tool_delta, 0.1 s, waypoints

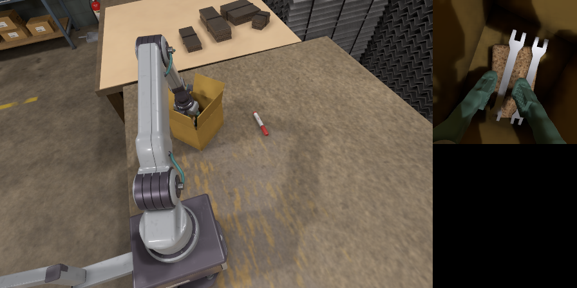R -157 684 621, 7 99 13, 91 -1 -41, 22. Camera 741, -7 81 59, 100 9 0

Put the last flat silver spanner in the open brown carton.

R509500440500500501500
